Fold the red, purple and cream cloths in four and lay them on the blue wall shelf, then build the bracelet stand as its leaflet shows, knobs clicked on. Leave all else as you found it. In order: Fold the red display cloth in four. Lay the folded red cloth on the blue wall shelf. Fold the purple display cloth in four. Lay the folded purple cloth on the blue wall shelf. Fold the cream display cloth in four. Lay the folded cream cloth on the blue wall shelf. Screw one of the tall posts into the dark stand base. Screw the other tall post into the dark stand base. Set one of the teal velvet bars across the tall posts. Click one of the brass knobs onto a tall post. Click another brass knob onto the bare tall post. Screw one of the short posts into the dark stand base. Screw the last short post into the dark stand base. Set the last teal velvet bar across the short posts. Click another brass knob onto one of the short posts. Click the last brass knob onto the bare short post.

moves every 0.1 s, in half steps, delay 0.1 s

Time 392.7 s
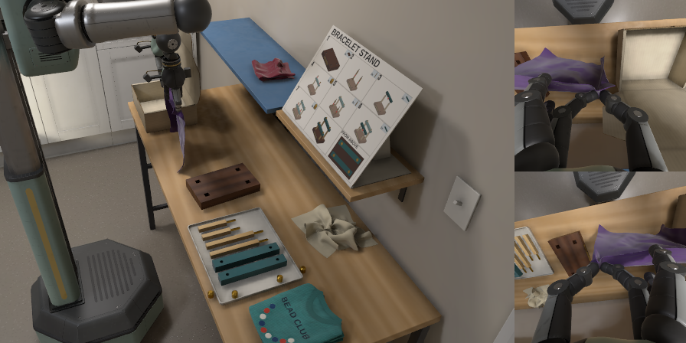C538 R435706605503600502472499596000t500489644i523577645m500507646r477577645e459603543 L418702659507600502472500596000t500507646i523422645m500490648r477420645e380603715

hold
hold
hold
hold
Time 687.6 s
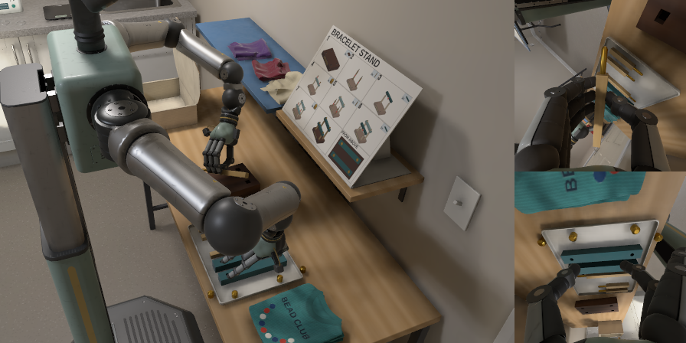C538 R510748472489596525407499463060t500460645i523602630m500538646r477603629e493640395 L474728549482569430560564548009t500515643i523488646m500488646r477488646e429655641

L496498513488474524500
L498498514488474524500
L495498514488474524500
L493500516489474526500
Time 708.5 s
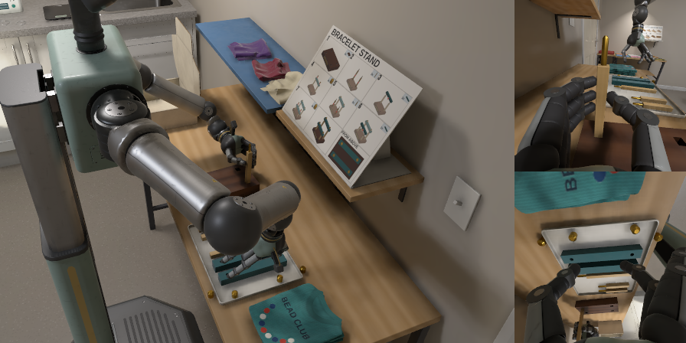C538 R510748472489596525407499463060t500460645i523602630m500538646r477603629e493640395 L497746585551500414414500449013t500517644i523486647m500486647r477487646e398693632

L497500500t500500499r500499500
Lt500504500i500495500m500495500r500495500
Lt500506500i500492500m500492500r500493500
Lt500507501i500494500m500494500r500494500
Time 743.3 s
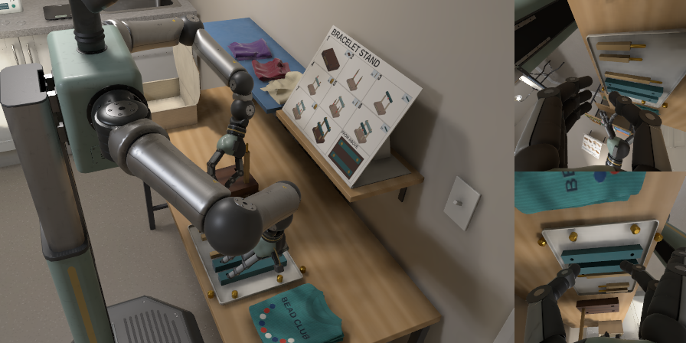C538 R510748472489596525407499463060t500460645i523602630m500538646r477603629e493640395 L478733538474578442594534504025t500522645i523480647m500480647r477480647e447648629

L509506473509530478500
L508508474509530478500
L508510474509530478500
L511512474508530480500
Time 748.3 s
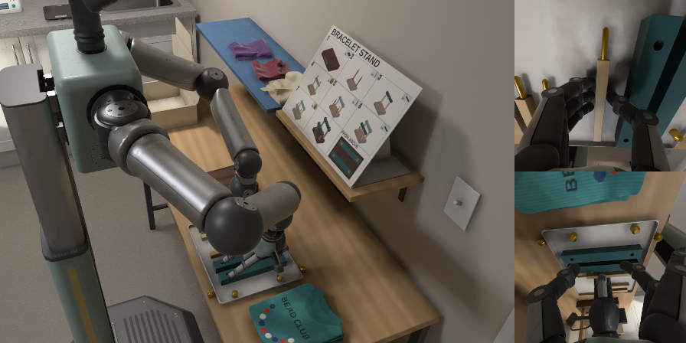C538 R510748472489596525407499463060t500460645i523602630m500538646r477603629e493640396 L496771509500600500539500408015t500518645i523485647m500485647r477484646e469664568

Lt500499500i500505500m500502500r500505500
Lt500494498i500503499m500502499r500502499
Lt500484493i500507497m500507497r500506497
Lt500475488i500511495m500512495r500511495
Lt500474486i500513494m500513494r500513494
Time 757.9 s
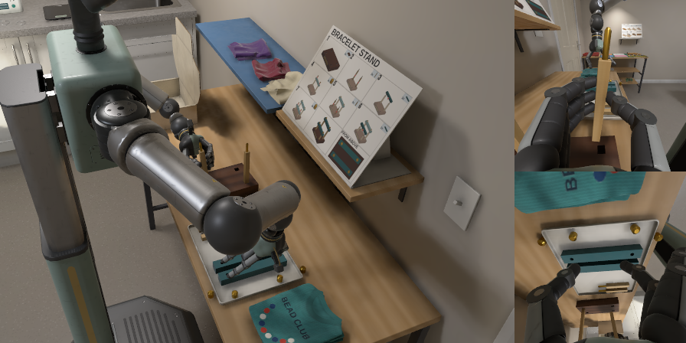C538 R510748472489596525407499463060t500460645i523602630m500538646r477603629e493640395 L461734565544500410410506456010t500515644i523488646m500487646r477487646e368681640

L497500500497498506500
hold
hold
L497500500
L497502500
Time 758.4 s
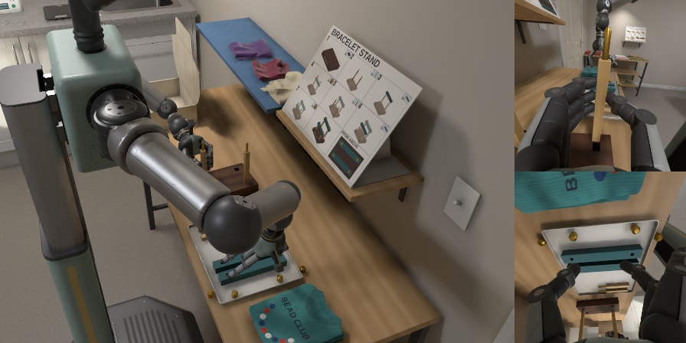C538 R510748472489596525407499463060t500460645i523602630m500538646r477603629e493640396 L460735565546500411411500454010t500515644i523488646m500487646r477487646e367680640

L497504500
L499508501499500501500
L499512501
L497514500499498501500
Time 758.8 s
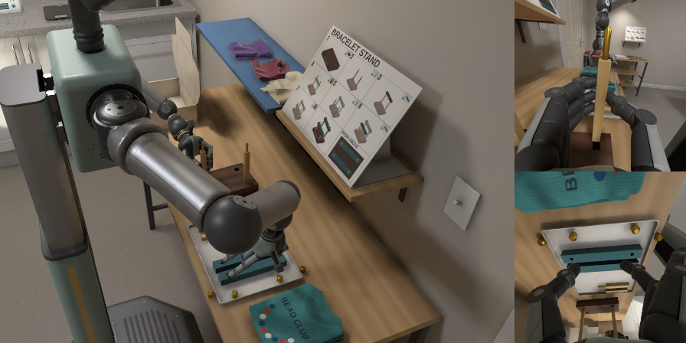C538 R510748472489596525407499463060t500460645i523602630m500538646r477603629e493640396 L460736566546500411411499454010t500515644i523488646m500487646r477487646e367681639

L497514500
L497514500
L497512500
L497510500
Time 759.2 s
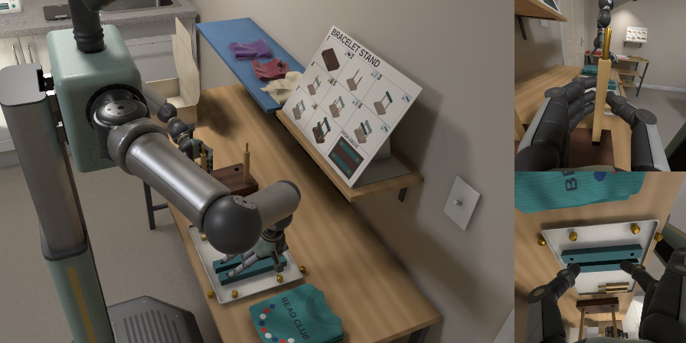C538 R510748472489596525407499463060t500460645i523602630m500538646r477603629e493640396 L460739566546500411411498454010t500515644i523488646m500487646r477487646e368682638

L497506500
L499502499
hold
hold
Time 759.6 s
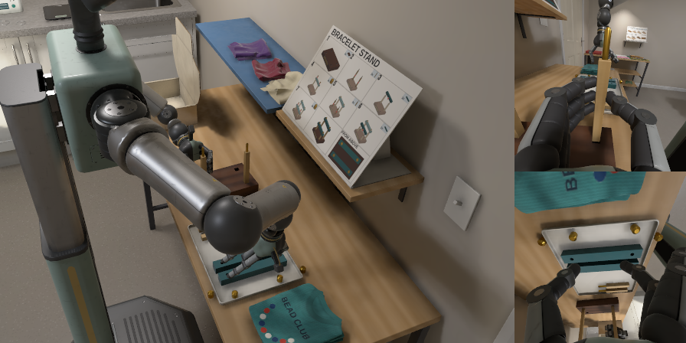C538 R510748472489596525407499463060t500460645i523602630m500538646r477603629e493640396 L460741566546500411411499454010t500515644i523488646m500487646r477487646e368683638

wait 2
L497500500
L494500500
hold
L497502500
hold
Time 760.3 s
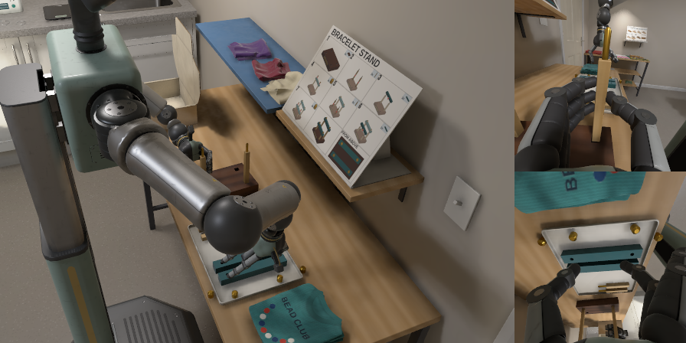C538 R510748472489596525407499463060t500460645i523602630m500538646r477603629e493640396 L460741566546500411411499454010t500515644i523488646m500487646r477487646e368683638

L499504499
L499504499
L497504500
L497504500
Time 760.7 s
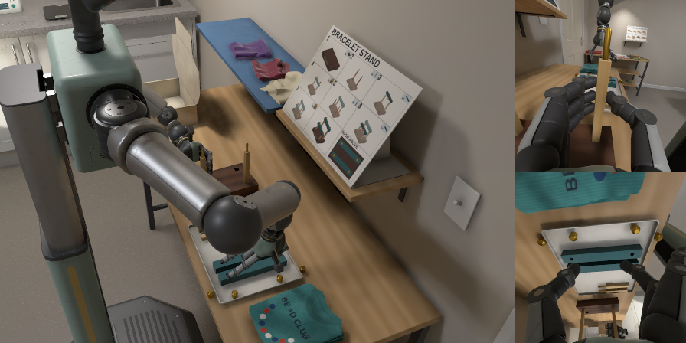C538 R510748472489596525407499463060t500460645i523602630m500538646r477603629e493640396 L460742566546500411411499454010t500515644i523488646m500487646r477487646e368684637

hold
L499500499
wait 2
L499500499
L499502499
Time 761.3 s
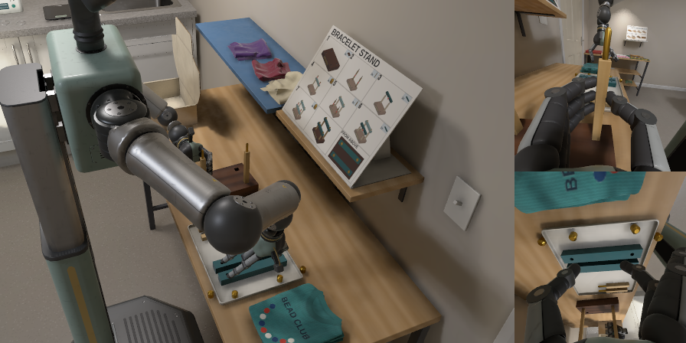C538 R510748472489596525407499463060t500460645i523602630m500538646r477603629e493640396 L460743566546500411411499454010t500515644i523488646m500487646r477487646e369684637

L497504500
L497504500499500501500
L499506499
L499510499
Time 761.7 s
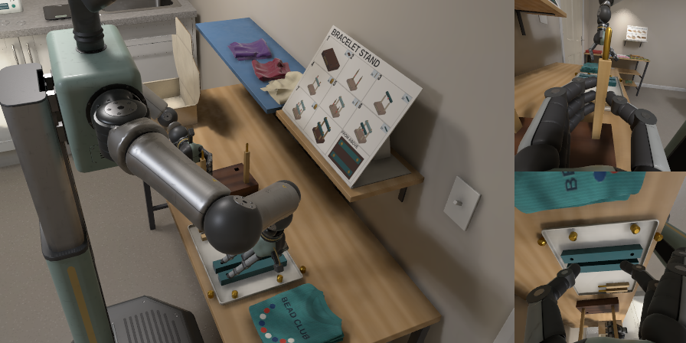C538 R510748472489596525407499463060t500460645i523602630m500538646r477603629e493640396 L460744566546500411411498454010t500515644i523488646m500487646r477487646e369685637

L497512500
L497510500
L499510499
L499510499
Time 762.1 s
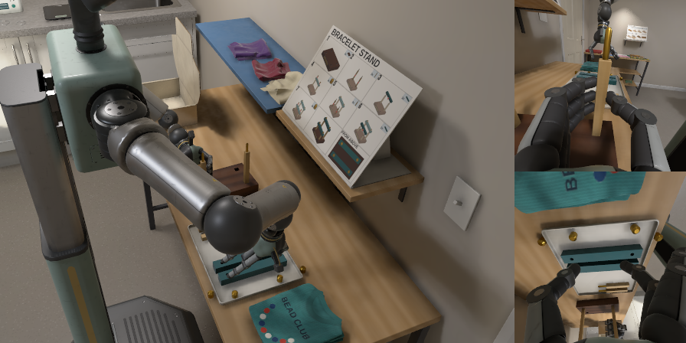C538 R510748472489596525407499463060t500460645i523602630m500538646r477603629e493640396 L460747566546500411411498454010t500515644i523488646m500487646r477487646e370686636

L499508499
L499506499
L497506500
L497506500
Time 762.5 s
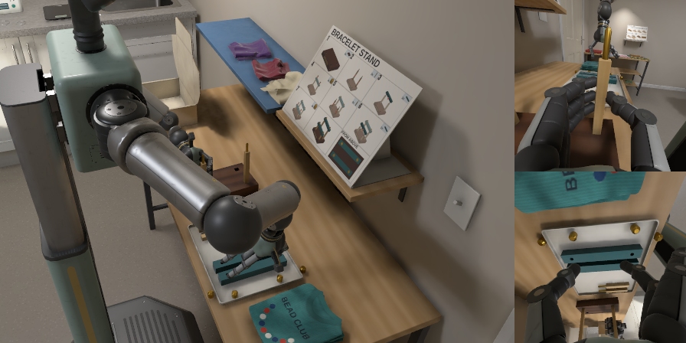C538 R510748472489596525407499463060t500460645i523602630m500538646r477603629e493640396 L460748566546499411411498454010t500515644i523488646m500487646r477487646e371687636

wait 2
L497504500501500501500t500488495i500507497m500507497r500508497
L497502500t500499500i500501500m500501500r500501500
Lt500501500i500499500m500499500r500499500
L497500500
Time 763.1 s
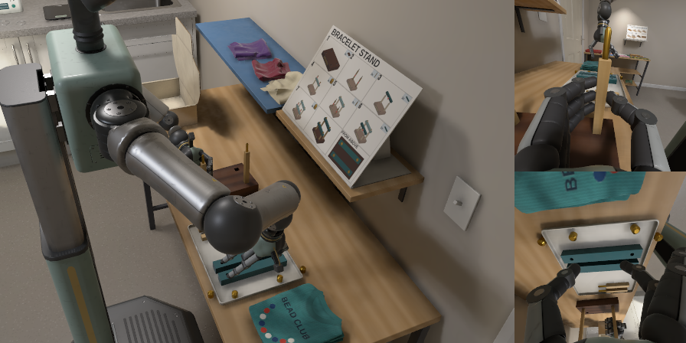C538 R510748472489596525407499463060t500460645i523602630m500538646r477603629e493640396 L460748566546500411411498454012t500516645i523487646m500487646r477487646e371687636

Lt500500499i500499500m500499500r500499500
Lt500500499i500499500m500499500
Lt500504500i500495500m500495500r500495500
Lt500509500i500491500m500492500r500492500
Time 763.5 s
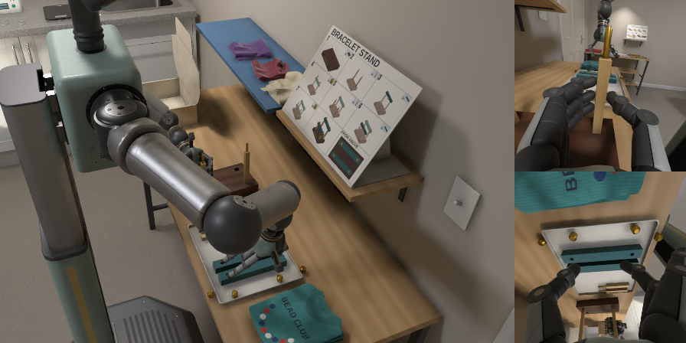C538 R510748472489596525407499463060t500460645i523602630m500538646r477603629e493640396 L460748566546500411411498454015t500518645i523485647m500485647r477485647e371687636

L499498499t500507500
Lt500504500i500495500r500496500
hold
Rt500495502i500498502m500505501r500496503
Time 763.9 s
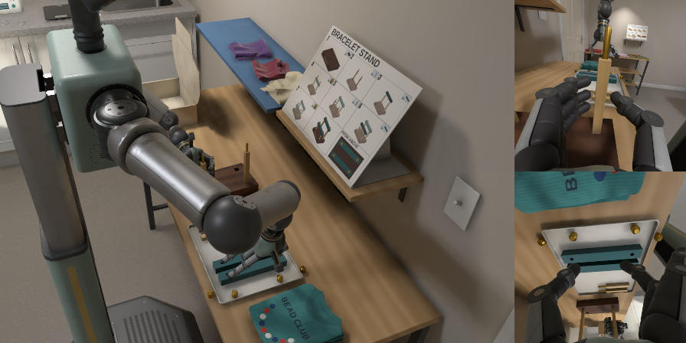C538 R510748472489596525407499463060t500460645i523602630m500538646r477603629e493640396 L460748566546500411411498454029t500525645i523477647m500478647r477477647e371687636

Rt500483504i500489509m500517503r500487510
Rt500474502i500482512m500526502r500478514
Rt500472499i500477513m500526499r500477513
Ri500482509m500519498r500483509
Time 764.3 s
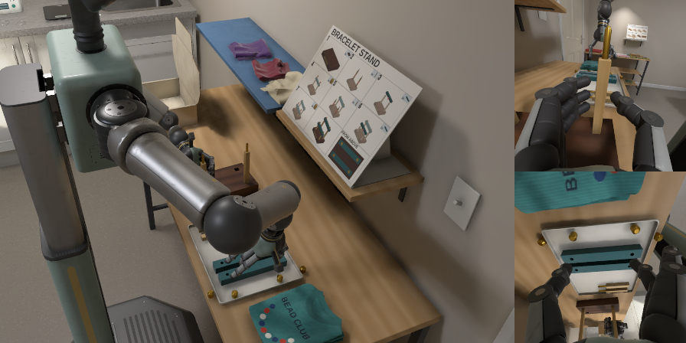C538 R510748472489596525407499463099t500442648i523588640m500558649r477587641e493640396 L460748566546500411411498454030t500525645i523477647m500477647r477477647e371687636

Rt500487497m500512497r500491504
Rt500493498
Rm500502499
Rt500500499i500497500m500498500r500498500 Lt500502500i500498500m500498500r500498500
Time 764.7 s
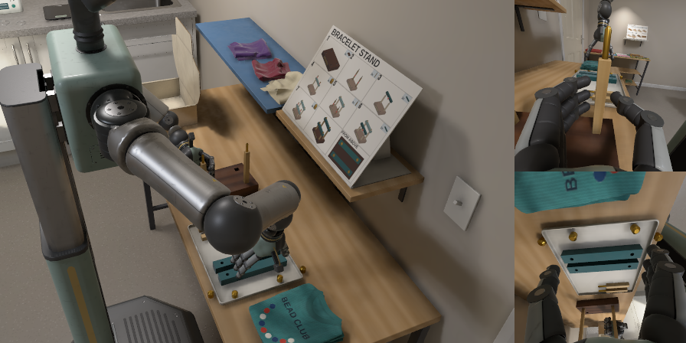C538 R510748472489596525407499463126t500426646i523575647m500574646r477574646e493640396 L460748566546500411411498454030t500525645i523477647m500477647r477477647e371687636

R497498500500502500500t500505500i500494500m500494500r500495500 L497498500t500505500i500495500m500495500r500494500
R497498503499506501500t500508500i500492500m500492500r500492500 L496498502t500508500i500492500m500491500r500491500
R495500506497512500500t500510500i500491500m500490500r500490500 L495498506t500511500i500490500m500489500r500489500
R495500509494518500500t500510500i500490500m500490500r500490500 L493500507t500511500i500489500m500489500r500490500
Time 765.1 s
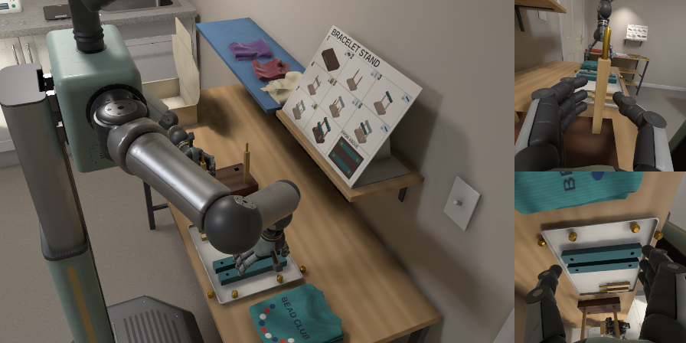C538 R510748473489596525406498466117t500432645i523567647m500566647r477567647e493640396 L459748566546500411411498454041t500530645i523471647m500471647r477471647e370687636

R492500512493524502500t500508500i500489500m500490500r500490500 L490500510r500493500
R491498516492528503500t500506500i500489500m500489500r500489500 L488498513
R491500516492530503500t500506499i500489500m500489500r500489500 L488496516
R491500516492532503500t500506499i500489500m500489500r500489500 L489496514
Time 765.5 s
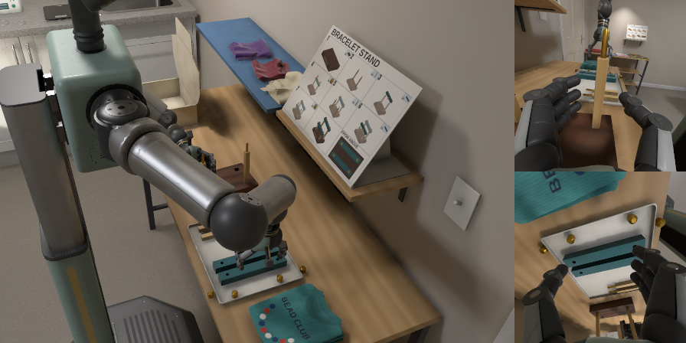C538 R508748475492597521401495484094t500441646i523554647m500553647r477554647e495640398 L458748569546500411411498454058t500538645i523463647m500463647r477463647e370686636

R489500514492532503500t500507499i500489500m500489500r500489500 L489498514
R489502514492532503500t500508500i500489500m500488500r500488500 L489498517
R491502516492530503500t500509500i500489500m500488500r500488500 L489496517
R491502516492530503500t500510500i500489500m500488500r500488500 L491496519
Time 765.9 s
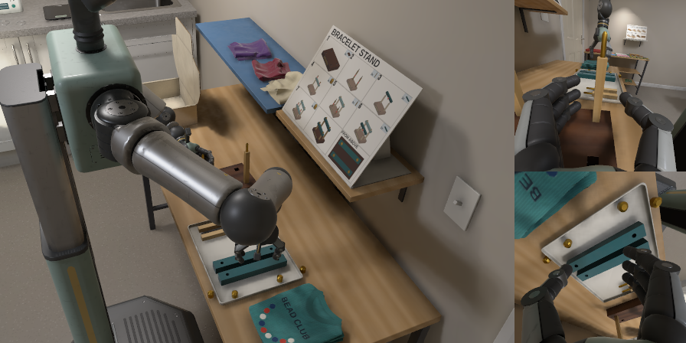C538 R507749479494598517401492509073t500448645i523541647m500540647r477540647e499641402 L456747572546500411411498454059t500539645i523462647m500462647r477463647e368684637

R491502516492532503500t500510500i500488500m500489500r500489500e525498532 L489496520
R491502516493532502500t500510500i500495500m500495500r500495500 L489494520
R489502517494532500500t500510500i500495500m500496500r500495500 L492494520
R489502517494532500500t500511500 L496492521
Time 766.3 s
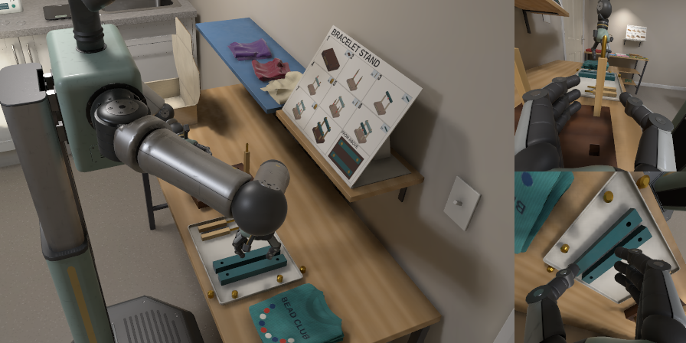C538 R505749483495599513406491532052t500459645i523530647m500529647r477530647e504641408 L454747577546500411411498454059t500539645i523462647m500462647r477463647e367681639

R489502517494532500500t500508500i500499500m500499500r500499500 L498490526501500499500
R491504516494532500500t500504499i500496499m500497499r500497499 L501488528
R491504516494532500500t500501500i500499500m500499500r500499500 L505488530
R492504517496532499500t500504500 L507486531
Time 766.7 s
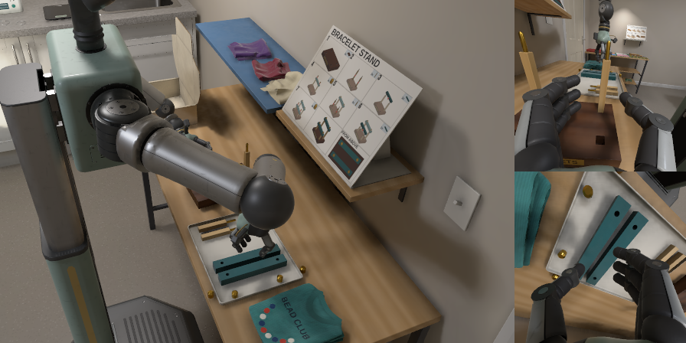C538 R503750486497600509416493554041t500467645i523527647m500527646r477527646e508643414 L454745583546500411411499454059t500539645i523462647m500462647r477463647e367679640

R491504519496532499500t500505500i500498500m500498500r500498500 L508484532
R489506517494532500500t500511498i500494499m500495499r500495499e521502539 L511480535501502499500
R489506517494532500500t500502500i500501500m500501500r500501500 L512480536
R491506519494534500500i500502500 L515480539
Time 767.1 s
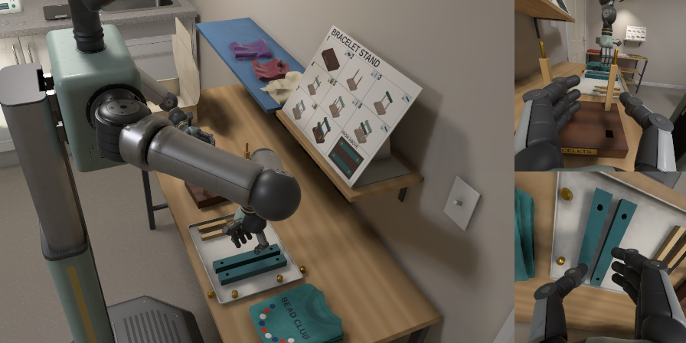C538 R501752491499600505432496573032t500474644i523524646m500524646r477524646e511645421 L456741590546501411411499454059t500539645i523462647m500462647r477463647e368677642

R489506517496534499500 L517478538
R491506516496532499500 L518478539
R492506514497526500500 L514482532
R493504510497520500500t500499500 L512486525
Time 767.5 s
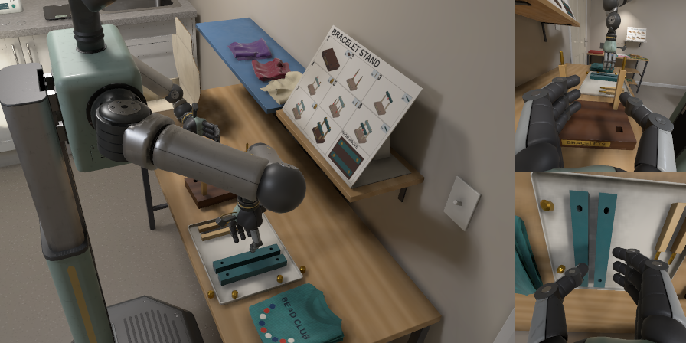C538 R499753495500600502451499587037t500472645i523527647m500527647r477527647e514647429 L460737599546500411411499454059t500539645i523462647m500462647r477463647e371675644

R495502506497514500500 L508488515500500497500
R496502504499508499500 L505492510
R499500501500504500500 L500496503500500500500
hold
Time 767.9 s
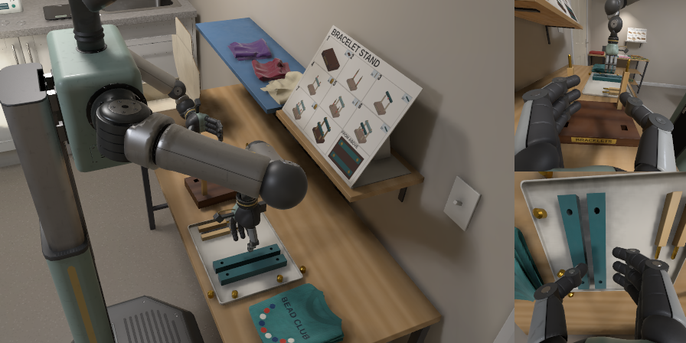C538 R498754496500600500460500592037t500472645i523527647m500527647r477527647e516648433 L462735603546500411411500454059t500539645i523462647m500462647r477462647e373674644

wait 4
L500498497
hold
hold
hold
R497502497
R497504497
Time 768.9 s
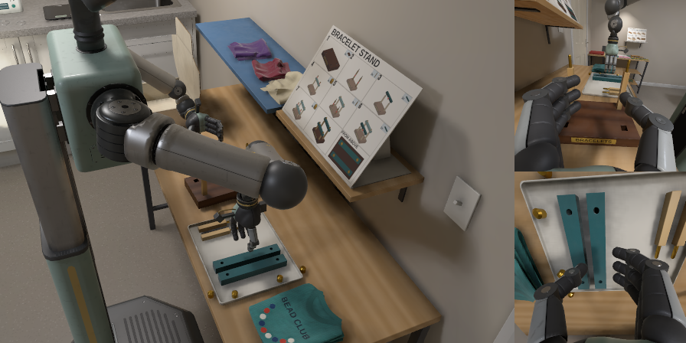C538 R498754496500600500460500592038t500472645i523527647m500527647r477527647e516648433 L462735603546500411411500454059t500539645i523462647m500462647r477462647e373674644

R497508497
R497514497
R498520496500502500500 L498498496
R498522496
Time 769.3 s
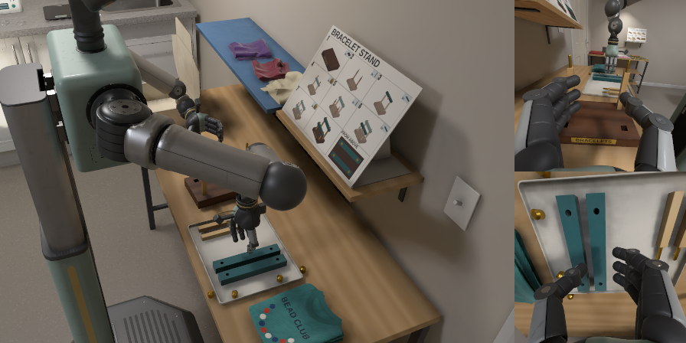C538 R498756496500600500460500592038t500472645i523527647m500527647r477527647e515649434 L462735603546500411411500454059t500539645i523462647m500462647r477463647e373674644

R496524496500502500500
R496524496 L499498499
R496524496501502499500
R497524497
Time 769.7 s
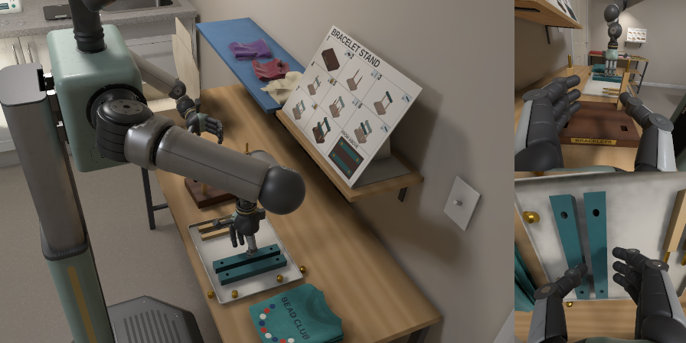C538 R498762496500600499461500592038t500471645i523527647m500527647r477527647e515653434 L462735602546500411411500454059t500539645i523462647m500462647r477463647e373674644

R497526494500502500500
R497524494e500510506
R497520497e502506504
R497516497e500506506
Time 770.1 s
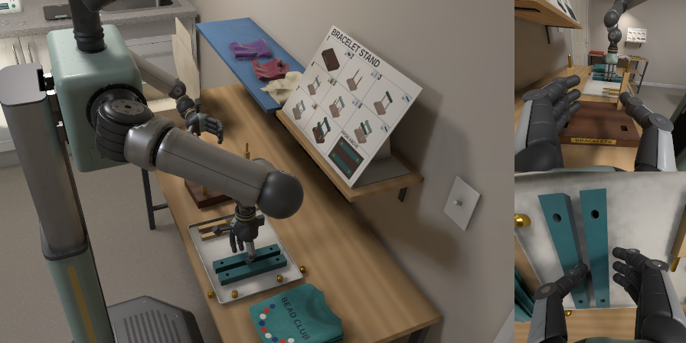C538 R497767495500600500463500593037t500472645i523527647m500527647r477527647e515656435 L462735603546500411411500454059t500539645i523462647m500462647r477462647e373674644

R497510497500502500500
R498506496
hold
Rt500499500
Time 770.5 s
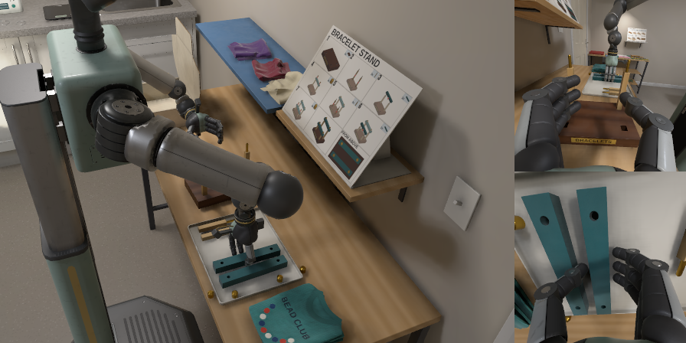C538 R497770495500600500464500593037t500472645i523527647m500527647r477527647e514657435 L462735603546500411411500454059t500539645i523462647m500462647r477463647e373674644

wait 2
Rt500503500i500496500m500497500r500497500
Rt500505500i500495500m500495500r500495500
Ri500495500r500495500
Rt500505500i500495500m500495500r500495500
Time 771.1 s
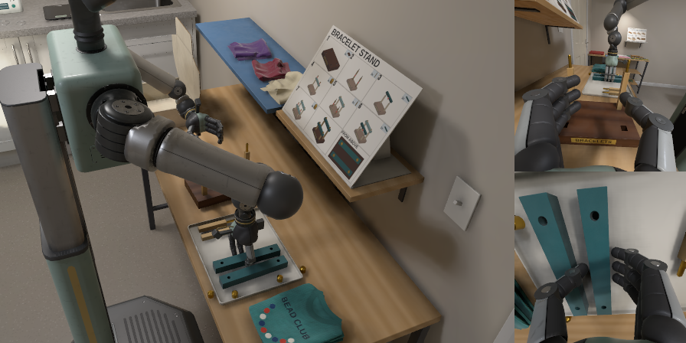C538 R497770495500600500464500593034t500473645i523524647m500525647r477525647e514657435 L462735603546500411411500454059t500539645i523462647m500462647r477463647e373674644

Rt500505500i500495500m500495500r500495500
Rt500499500i500498500m500495500r500495500
Rt500505498i500497499m500498499r500498499
R499500499t500515495i500493498m500494498r500494498
Rt500525490i500488496m500490496r500490496
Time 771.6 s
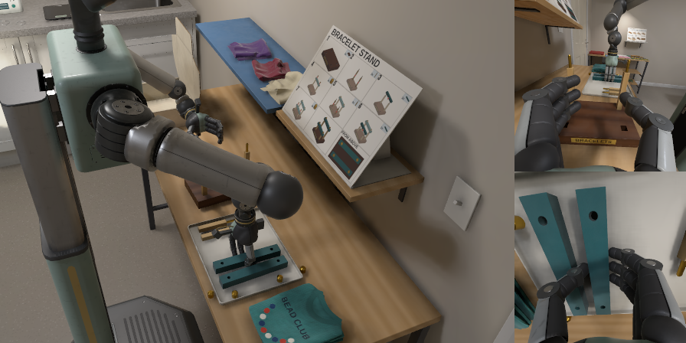C538 R497770495500600500464500593027t500475645i523520647m500520647r477520647e514657435 L462735603546500411411500454059t500539645i523462647m500462647r477463647e373674644

Rt500527488i500487495m500487495r500487495
Ri500485495m500486495r500486495
Rt500525489
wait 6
R499492499
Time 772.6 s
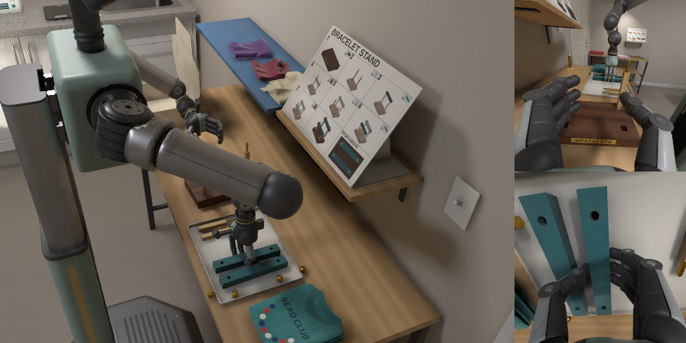C538 R497770495500600500464500593024t500478644i523520647m500520646r477520646e514657435 L462735603546500411411500454059t500539645i523462647m500462647r477463647e373674644

R499484499
R500472497
R498460496
R499444499
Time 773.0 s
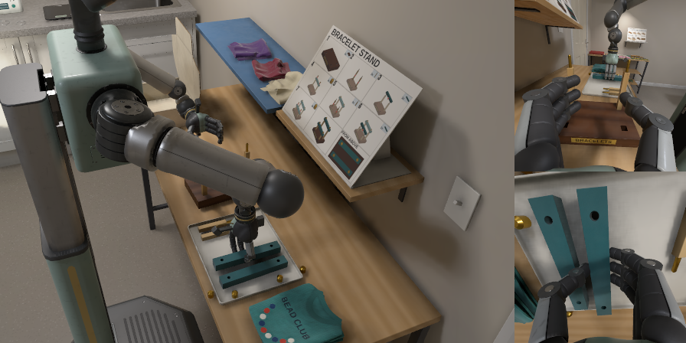C538 R497766495500600500464500593024t500478644i523520647m500520646r477520646e515655434 L462735603546500411411500454059t500539645i523462647m500462647r477462647e373674644

R497436503
R496432513500498500500
R495434523
R494434533500498500500e514460538
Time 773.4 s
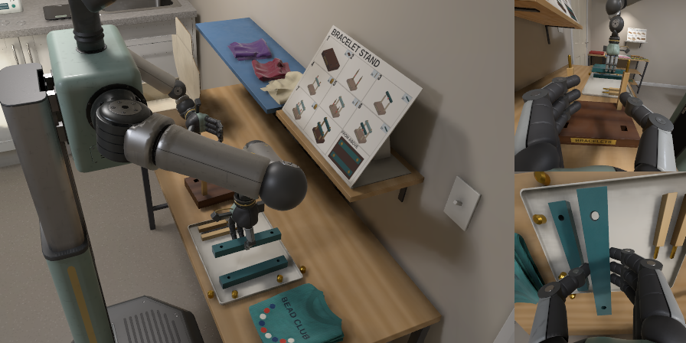C538 R497752497500600500463500593024t500478644i523520647m500520646r477520646e515649433 L462735602546500411411500454059t500539645i523462647m500462647r477463647e373674644

R491436541500498500500e517448552
R492438547e516440562
R490442551499498499500e513436568
R489446553e509438569
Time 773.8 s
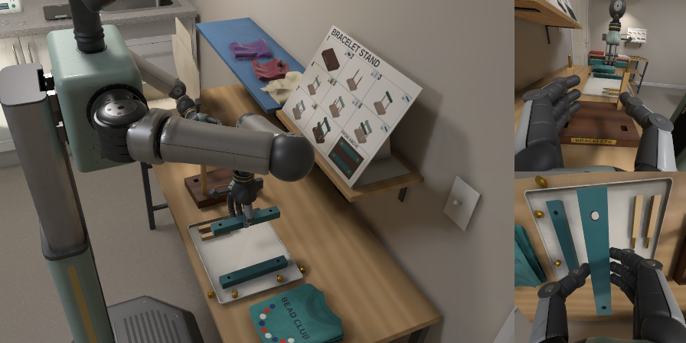C538 R495738507500600500462500592024t500478644i523520647m500520646r477520646e519638443 L462735603546500411411500454059t500539645i523462647m500462647r477463647e373674644

R489452553500498500500e503454561
R489456553e500460555
R489460553500498500500e495450564
R489460556e492452564
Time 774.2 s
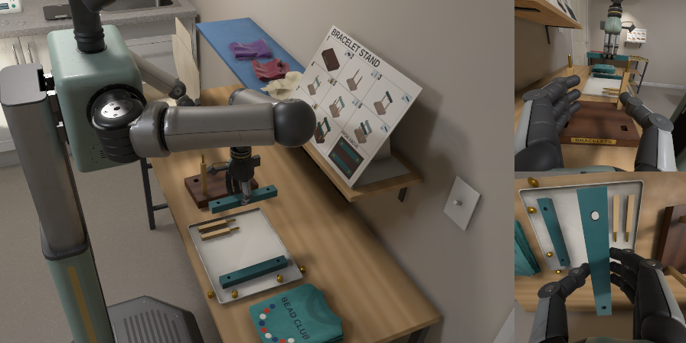C538 R493728519500600500460500592024t500478644i523520647m500520646r477520646e520627457 L462735603546500411411500454059t500539645i523462647m500462647r477462647e373674644

R489462558500496500500e492468558
R488464563e489470558
R485466563e479458569
R482470566500498500500e477462571
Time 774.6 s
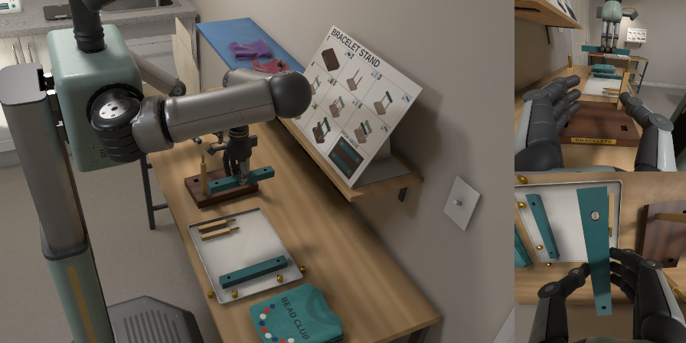C538 R490721533500600500458500591024t500478644i523520647m500520646r477520646e518618470 L462735603546500411411500454059t500539645i523462647m500462647r477463647e373674644

R482478566500496500500e479480566
R479486566
R479492563503498500500
R478496564
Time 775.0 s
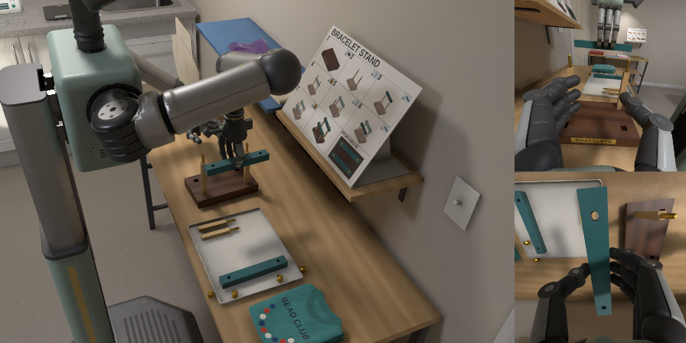C538 R486716548500600500456500590024t500478644i523520647m500520646r477520646e513612485 L462735603546500411411500454059t500539645i523462647m500462647r477463647e373674644

R476498563
R478498553
R481498540
R488498527501498499500
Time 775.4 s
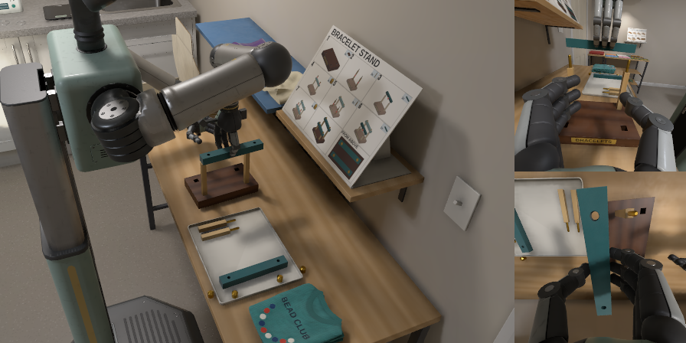C538 R481716561500600500456500590024t500478644i523520647m500520646r477520646e508614497 L462735603546500411411500454059t500539645i523462647m500462647r477463647e373674644

R493498513e486494520
R496498504e490496513
hold
hold
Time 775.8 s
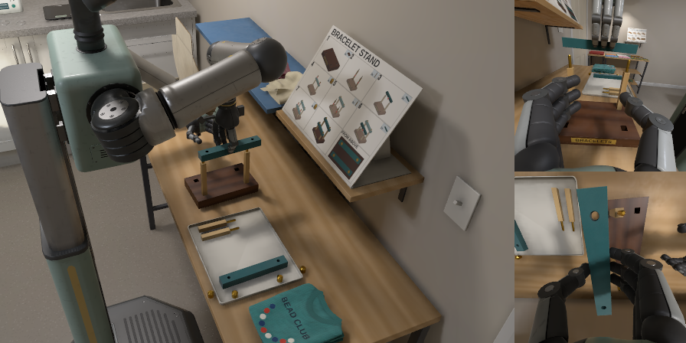C538 R480716564500600500455500589024t500478644i523520647m500520646r477520646e506613501 L462735603546500411411500454059t500539645i523462647m500462647r477463647e373674644

R500498497500500500500
hold
R497500497
R497500500
R494498503
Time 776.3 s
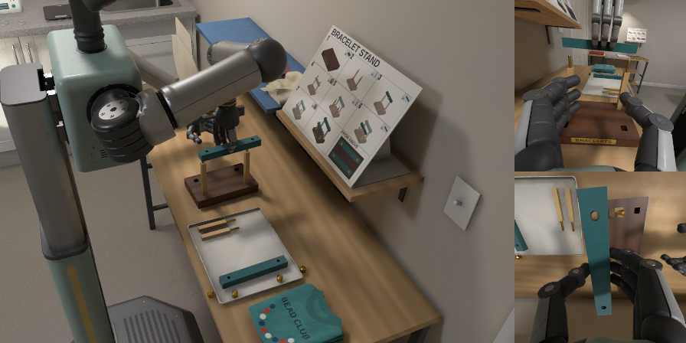C538 R480716564500600500455500589024t500478644i523520647m500520646r477520646e506614502 L462735603546500411411500454059t500539645i523462647m500462647r477463647e373674644

R492498509500502500500
R489500512
R489500514
R491500516501500499500
